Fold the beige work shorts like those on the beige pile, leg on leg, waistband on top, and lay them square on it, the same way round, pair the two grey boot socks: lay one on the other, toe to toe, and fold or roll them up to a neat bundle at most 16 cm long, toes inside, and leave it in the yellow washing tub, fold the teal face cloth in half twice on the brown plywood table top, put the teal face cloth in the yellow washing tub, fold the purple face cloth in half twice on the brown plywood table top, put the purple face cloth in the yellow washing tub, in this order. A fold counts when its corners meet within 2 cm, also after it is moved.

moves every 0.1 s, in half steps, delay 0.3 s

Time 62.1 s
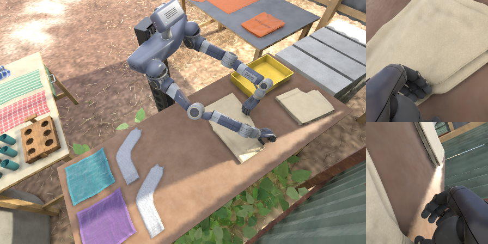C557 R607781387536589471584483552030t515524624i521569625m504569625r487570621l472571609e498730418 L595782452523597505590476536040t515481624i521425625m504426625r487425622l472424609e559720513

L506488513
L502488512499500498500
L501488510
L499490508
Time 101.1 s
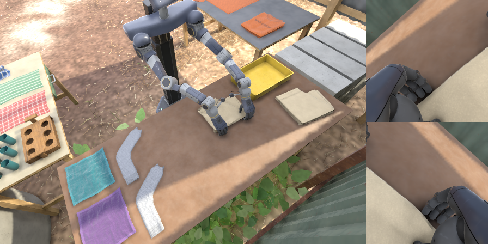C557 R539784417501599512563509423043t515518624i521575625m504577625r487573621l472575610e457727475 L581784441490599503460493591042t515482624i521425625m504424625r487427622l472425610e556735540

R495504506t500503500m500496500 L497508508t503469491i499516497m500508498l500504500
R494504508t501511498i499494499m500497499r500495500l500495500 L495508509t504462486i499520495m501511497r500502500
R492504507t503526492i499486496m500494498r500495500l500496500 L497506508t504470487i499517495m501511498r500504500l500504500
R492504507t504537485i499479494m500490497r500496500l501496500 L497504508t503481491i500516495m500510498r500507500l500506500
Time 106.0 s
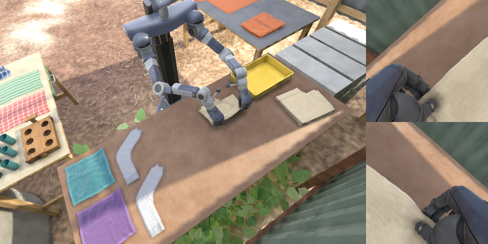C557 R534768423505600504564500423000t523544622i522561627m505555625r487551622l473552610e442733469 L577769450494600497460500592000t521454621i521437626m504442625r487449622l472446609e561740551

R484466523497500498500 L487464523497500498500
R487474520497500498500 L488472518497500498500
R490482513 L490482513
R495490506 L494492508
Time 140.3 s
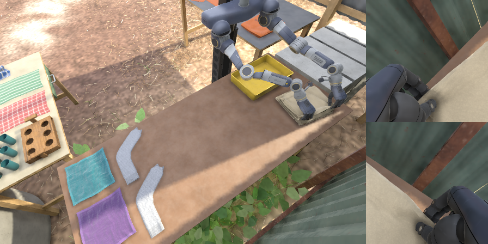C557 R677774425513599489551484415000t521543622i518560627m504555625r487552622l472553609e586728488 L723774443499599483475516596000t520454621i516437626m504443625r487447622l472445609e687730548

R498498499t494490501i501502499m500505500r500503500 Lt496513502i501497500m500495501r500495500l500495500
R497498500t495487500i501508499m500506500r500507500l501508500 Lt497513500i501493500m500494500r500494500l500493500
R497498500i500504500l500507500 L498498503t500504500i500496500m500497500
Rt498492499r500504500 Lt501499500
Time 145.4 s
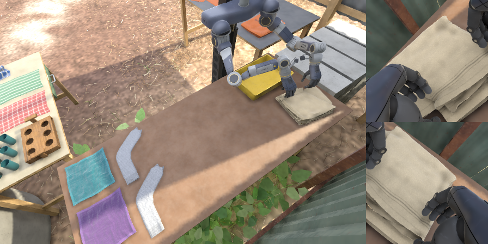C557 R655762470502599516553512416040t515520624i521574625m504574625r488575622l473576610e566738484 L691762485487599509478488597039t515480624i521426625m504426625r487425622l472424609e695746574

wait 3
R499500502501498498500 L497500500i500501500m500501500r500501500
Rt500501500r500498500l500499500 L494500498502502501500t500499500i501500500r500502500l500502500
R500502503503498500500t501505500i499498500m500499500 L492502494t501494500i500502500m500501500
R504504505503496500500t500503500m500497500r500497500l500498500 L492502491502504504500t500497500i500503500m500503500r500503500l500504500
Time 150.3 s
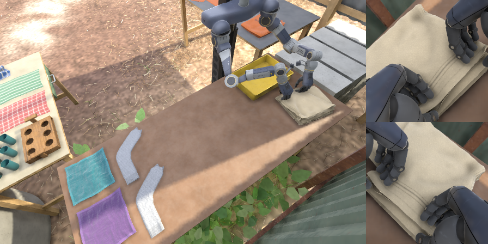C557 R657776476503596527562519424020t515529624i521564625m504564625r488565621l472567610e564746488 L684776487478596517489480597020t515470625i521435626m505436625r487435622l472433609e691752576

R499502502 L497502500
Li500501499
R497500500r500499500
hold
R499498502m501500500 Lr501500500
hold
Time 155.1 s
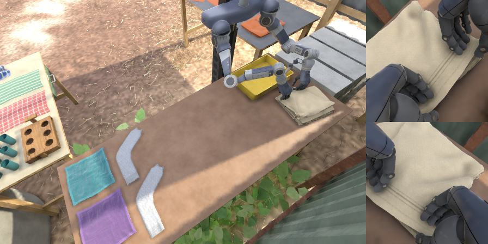C557 R655776476504596528562520424020t515529624i521564625m504564626r488565621l472567610e562748489 L681776493478596517489480597019t515470625i521436625m504436625r487435621l472433609e689755580

R496502505m500501499
hold
R496500505
R495500506 Lm500501500
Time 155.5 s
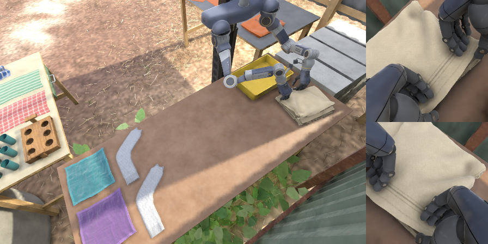C557 R655776476504596528562519424020t515529624i521564625m504564626r488565621l472567610e562748489 L681776493478596517489480597020t515470625i521436625m504435625r487435621l472433609e689755580

R497500508
R497500508m501500501
R495500509
R494500511
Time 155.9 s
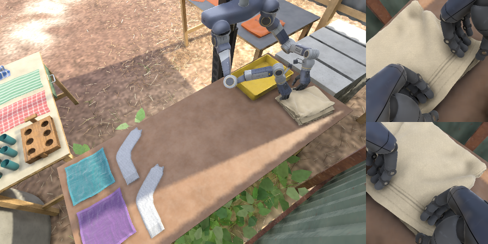C557 R655777477504596528562519424020t515529624i521564625m504565625r488565621l472567610e562749489 L681776493478596517489480597020t515470625i521436625m504435626r487435621l472433609e689755580

R494500511m500499500
R495500509e497498498
R494500511e495498496
R494498511
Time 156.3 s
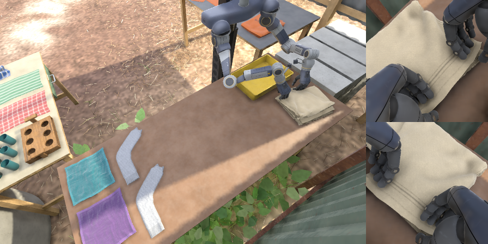C557 R654777479504596528562520424021t515529624i521564625m505565626r488565621l472567610e561750490 L681776493478596517489480597019t515470625i521436625m504436626r487435621l472433609e689755580

Rm499500500
Lm501500499
hold
hold
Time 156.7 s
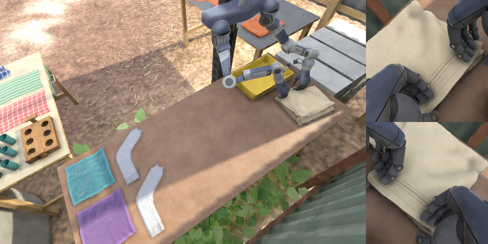C557 R653777481504596528562520424020t515529624i521564625m505564625r488565621l472567610e560750490 L681776493478596517489480597019t515470625i521436625m504436626r487435621l472433609e689755580

R497492500 L499492502
R497480500t500498500i500502500m500502500r500502500l500502500 L499480502t500502500i500498500m499498501r500498500l500498500
R499464502 L499464502
R499450502t500496500i500504500m500504500r500503500l500504500 L499452502t500504500i500497500m499496500r500497500l500496500
R496446502496500499500 L498446503497498498500
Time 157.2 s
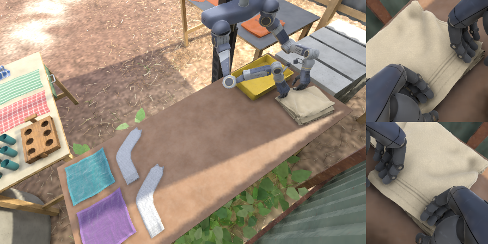C557 R653776481504596528562520424020t515529624i521564625m504564625r488565621l472567610e561749489 L681775493478596517489480597020t515470625i521436625m505436625r487435621l472433609e690755579

R492446501491500498500t501497500i500503500m500503500r500503500l500503500 L498444506494498495500t500503500i500497500m500497500r500497500l500497500
R486450499490500497500t501497500i500503500m500503500r500503500l500503500 L502446514492496491500t500503500i500497500m500497500r500497500l500497500
R476452495488500496500t500497500i500503500m500503500r500504500l500503500 L507448520490494490500t500504500i500496500m500497500r500496500l500497500e516488512
R467454490485500496500t500497500i500503500m500503500r500503500l500503500e478484486 L511450529487494490500t500504500i500496500m500497500r500497500l500497500
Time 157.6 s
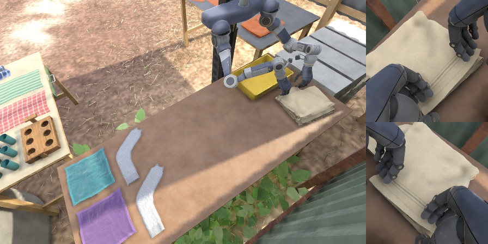C557 R653767481504596527562518424027t514526624i521568625m504568625r488568621l472571610e562746487 L681767493478596516488481598026t515474625i521433625m504432625r487432621l472430609e692752578

R460454487485498496500t500497500i500503500m500503500r500503500l500503500 L513452535489496491500t500503500m500497500r500497500l500497500
R449458484487498497500t500496500i500504500m500504500r500503500l500503500 L517454543489494491500t500504500i500497500m500496500r500497500l500496500
R442462481487500497500r500503500l500503500 L522456550489494491500i500497500r500497500
R434466477487500497500t500496500i500504500m500504500r500504500l500504500 L525460557490494490500t500504500i500496500m500496500r500496500l500496500
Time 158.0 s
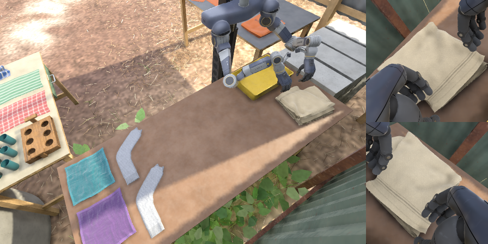C557 R648755479507598516562508422035t515522624i521572625m504572625r488573621l472575610e558742484 L684754498485599506483492598035t515478625i521428625m504428625r487427621l472426609e695749581

R427470474487498497500t500496500e438502498 L527462564490496490500t500503500
R419474471488498496500t500496500i500504500m501504500r500504500l500504500e429506504 L531466572489496491500t501504500i500496500m500496500r500496500l501496500
R416478468488500496500t500497500e427512512 L534470574489494491500t501504500r500497500
R418486469488500499500t500497500i500503500m500503500r500503500l500503500e433516519 L534478571492494491500t500504500i500497500m500497500r500496500l500497500
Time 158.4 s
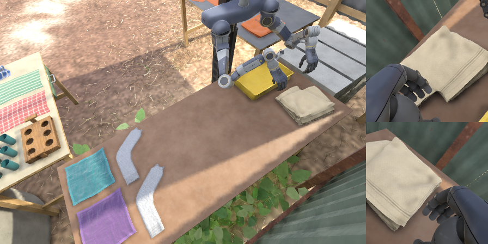C557 R637748474509599507563500422043t515518624i521576625m503576625r488576621l472578610e551742483 L688746507492600498479500598043t514482625i521424625m504424625r487424621l472422609e696750587

R425492473488500499500t500497500i500503500m500503500r500503500l500503499e437518522 L530482563492496491500t500503500i500497500m500497500l500497500
R445496480i500502500m500502500 L522490547494498495500l500498500
R466498489496500499500 L512494530497498498500
R484500495 L505498514
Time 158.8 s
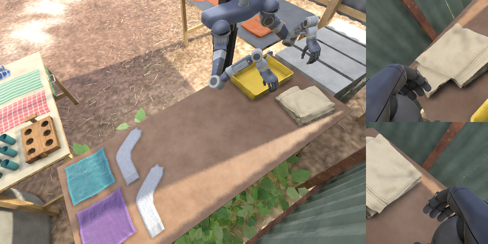C557 R617744466512599497563490423052t515514624i521580625m504580626r488581621l472583610e532746487 L697739524500599489475511596052t515487625i521420625m504420625r487419621l472417609e694754601

hold
R500498500 L499498502
L499498502
Lt500499500i500501500l500501500
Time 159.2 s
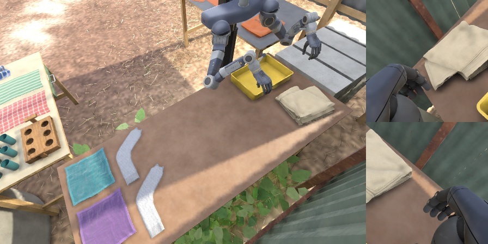C557 R611743464513599494563487423055t515512624i521582625m504582625r488582621l472585609e528747489 L700738529502599486474514596055t515488625i521418625m504418625r487418621l473415609e693755604

L495502496m500501500
L493506490502500501500m501500500r500501500l500501500
L489514479t500495500i499502500m500501500l500501500
L485520471504500501500t500498500m500503500r500502500l500502500
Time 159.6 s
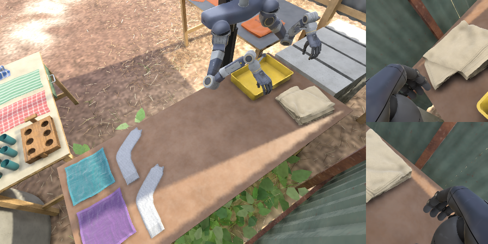C557 R611743464512599494563487423055t515512624i521582625m504582625r488582621l472585609e528747489 L700738529502599487474513596054t515488625i521418625m504418625r487418621l473416609e693755603

L480526460506500502500t500494499i500503500m500502500
L477530452508500503500t500499500m500503500r500503500l500502500
L471536445509500505500t500496500i500502500m500501500l500502500e502496468
L470538444509500505500t500491499i500505500m500503500r500503500l500503500
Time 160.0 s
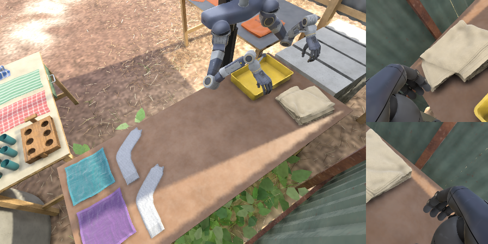C557 R611743464512599494563487423055t515512624i521582625m504582625r488582621l472585609e528747489 L698741525500599489474511596050t515485625i521420625m504419625r487419621l473418609e693755601

L473536446508500503500t500498500i500502500m500501500
L473536449508502503500t500493499i500505500m500504500r500503500l500503500
L475534453509500505500t500502500i500501500m500501500
L479532459509500505500t500495500i500504500m500501500r500503500l500503500
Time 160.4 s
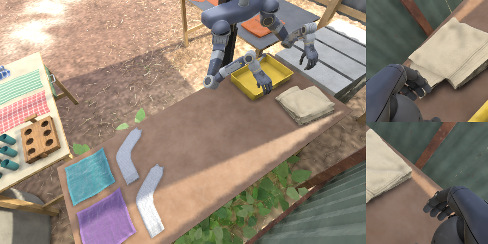C557 R611743464512599494563487423055t515512624i521582625m504582625r488582621l472585609e528747489 L691750512497600496474503597039t515477624i521425625m504423625r487423622l472421609e693755592

L481532463509500505500t500503501i500501500m500503500
L484532468509500505500t500498500i500502500m500501500r500503500l500503500
L486530472508500503500t500502500m500503500
L489526479508500503500t500497500i500502500m500501500r500503500l500503500
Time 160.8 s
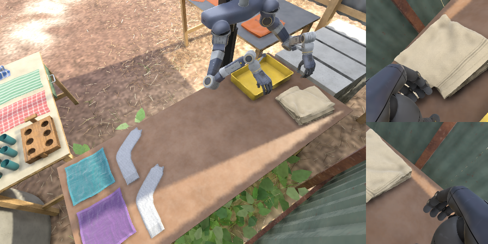C557 R611743463512599494563487423055t515512624i521582625m504582625r488582621l472585609e528747489 L686758501493600504474495597034t515475624i521428625m504424625r487426622l472424609e692754584

L491526485509500505500t501489498i500506499m500502500
L495526491509500505500t500499500i500501500m500501500r500502500
L496524495t500494498i500505499m500503499
L498524499t499506501i500498500m500503500e498506506
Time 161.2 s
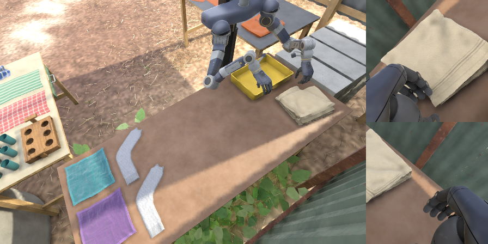C557 R611743463512599494563487423055t515512624i521582625m504582625r488582621l472585609e528747489 L684765496490599511475487596031t515475624i521430625m504427625r487429622l472427609e691753580

L499524502
L499522502i500497501
L499522502
L497518500
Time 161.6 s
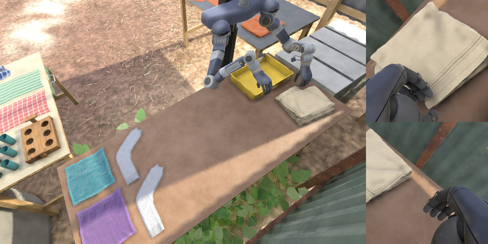C557 R611743463512599494563487423055t515512624i521582625m504582625r488582621l472585609e528747489 L683770495489598514475483595025t515472624i521433625m504430625r487430621l472428609e690754580

L497514500
L499510502
hold
hold
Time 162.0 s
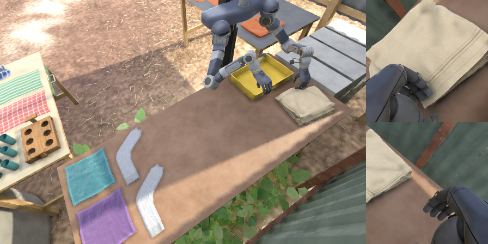C557 R611743464512599494563487423055t515512624i521582625m504582625r488582621l472585609e528747489 L683775494489598514475483595029t515475624i521431626m504431625r487430621l472428609e689756581

L500500500
L500500497
L499500494
L499498494
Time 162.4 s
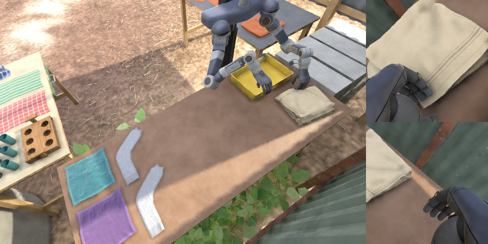C557 R611743464512599494563487423055t515512624i521582625m504582625r488582621l472585609e528747489 L683776494489598514475484595029t515475624i521431626m504431625r487430621l472428609e688757582

L501498496
L501498496
L500498497
L500498497
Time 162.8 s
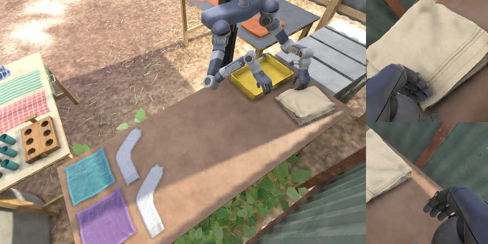C557 R611743463512599494563487423055t515512624i521582625m504582625r488582621l472585609e528747489 L683776493489598514475483595029t515475624i521431626m504431625r487430621l472428609e689756581

L500492500
L499482502
L499468502
L499456502t500502500i500499500m500498500r500499500l500499500
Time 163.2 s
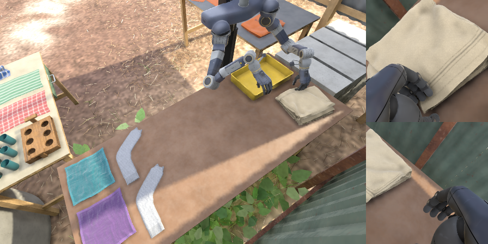C557 R611743464512599494563487423055t515512624i521582625m504582625r488582621l472585609e528747489 L683776492489598514475484595029t515475624i521431626m504431625r487430621l472428609e689756580

L499448504497500500500
L500446507494500498500t500504500i500497500m500497500r500497500l500497500
L500448513491500495500t500503500r500497500e515486504
L503450520488500493500t500504500i500496500m500496500r500496500l500496500e513490513
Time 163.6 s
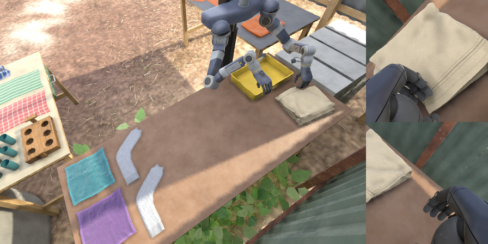C557 R611743463512599494563487423055t515512624i521582625m504582625r488582621l472585609e528747489 L683768492489598514475484595031t515476624i521430626m504430625r487430621l472428609e691753578

L504452528486500495500r500497500e510498520
L506454535486500495500t500503500i500496500m500496500r500497500l500496500
L507458543488500493500t500503500r500497500
L508458549488500493500t501504500i500497500m500497500r500496500l500497500
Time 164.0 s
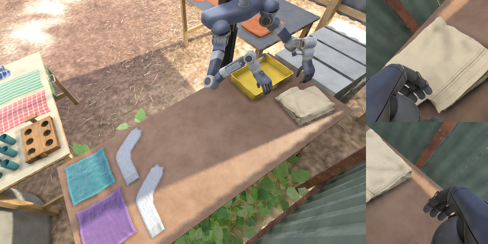C557 R611743463513599494563487423055t515512624i521582625m504582625r488582621l472585609e528747489 L684757495493600506474493596039t515480624i521426626m504426625r487426622l472424609e693750578

L510460556488500496500i500497500m500497500l500497500
L512464560488500496500t500503500i500497500m500497500r500497500l500497500
L512468560489500494500t500503500i500497500m500497500r500497500l500497500
L509474557491500495500t500503500i500497500m500497500r500497500l500497500
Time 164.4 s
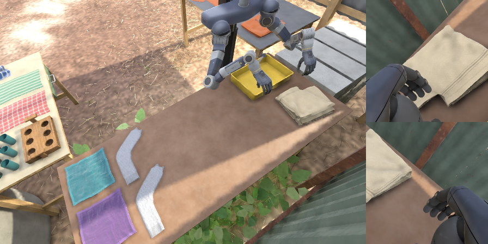C557 R611743464512599494563487423055t515512624i521582625m504582625r488582621l472585609e528747489 L686747505497600495474505597047t515484624i521422626m504422625r487421622l472419609e694752587

L507480543492500497500
L504488528m500499500
L502496514498500499500
hold
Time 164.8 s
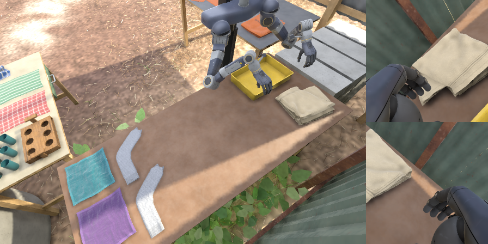C557 R611743464512599494563487423055t515512624i521582625m504582625r488582621l472585609e528747489 L688741517501599487474513596054t515488624i521419626m504418625r487418622l472416609e693755595

hold
hold
R500500497500498500500i500499500m500499500r500499500l501499500 L495500494m500501500l501501500
R502502491t500501500 L491502483502498501500t500499500i500501500r500501500
R504504478502498501500 L486504466502494501500
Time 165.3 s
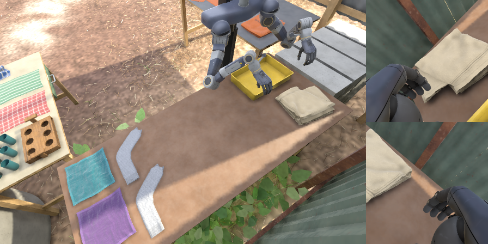C557 R611743463512599494563487423055t515512624i521582625m504582625r488582621l472585609e528747489 L689741518501599486474514596054t515488624i521418626m504418625r487418622l472415609e693755596

R507506468503498502500t500502500 L479508451502492504500l500501500e507486465
R510508457503496502500t500501500 L473512436502492504500e507482455
R511510453503496502500i500499500m500499500r500499500l500499500 L469512428503490502500t500499500
R511510453502496501500 L468512427502488501500m500501500
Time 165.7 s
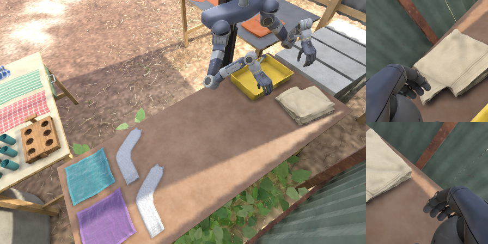C557 R612744460512599495564488424053t515513624i521581625m504581626r488582621l473584609e529746488 L687742513501599487472513595053t515487624i521419626m504419625r487418622l473416609e694753590

R513510454502494501500 L468512427500490503500m500500501r500501500
R513510454503494502500 L466512429502490504500i500501500m500501500
R514508453503496502500t500501500i500499500m500499500r500499500l500499500 L466512429502490504500t500499500l500501500
R512508451502496501500e511480486 L468512427500490503500i500501500r500501500
